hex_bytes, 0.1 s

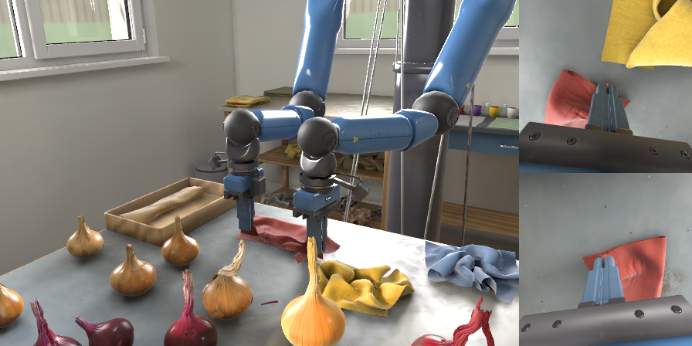R -45 425 938, 0 100 0, 50 0 87, 2. L 101 424 819, 0 100 0, -66 0 -75, 2. Base. Camera 452, -1 31 95, 100 3 0

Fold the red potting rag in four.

7DE7D18037FF8007B9F7E802830802804800858F78800800800
